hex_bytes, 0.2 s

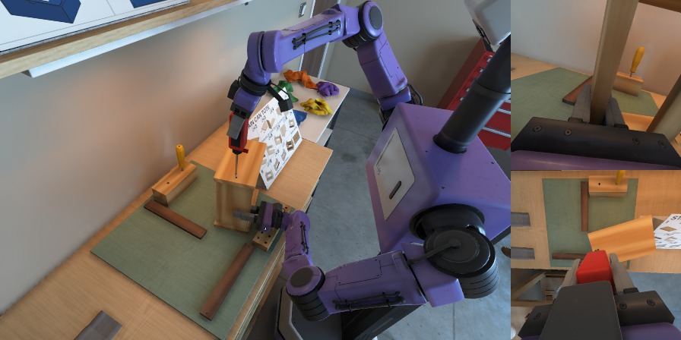R -12 410 573, -26 96 8, 29 0 96, 46. L 6 761 568, -98 -1 19, 19 0 98, 20. Base. Camera 874, 6 70 71, 100 -9 0

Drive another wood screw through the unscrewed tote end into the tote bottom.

7F78028338008008009D6800800800800800800FF9800800800
